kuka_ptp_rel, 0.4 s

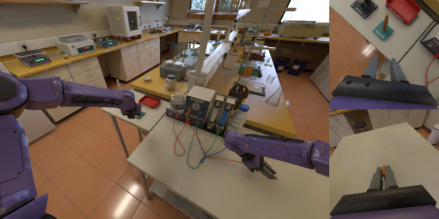R joints 109 33 41 94 32 139 108, 463 -375 869, -27 -82 -50, -95 31 0, 13. L joints 141 34 20 101 -68 -46 -103, 610 314 935, 46 14 -88, 29 -96 0, 36. Torso joints 696. Base. Camera 133 19 1423, 75 18 -64, 24 -97 0

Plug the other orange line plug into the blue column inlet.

R: PTP_REL {A1 10.68, A2 -4.31, A3 2.36, A4 9.31, A5 -1.88, A6 -3.77, A7 -8.64}
R: GRIP(0.4)
L: PTP_REL {A1 -0.02, A2 -0.08, A3 0.04, A4 -0.03, A5 0.05, A6 -0.05, A7 0.04}
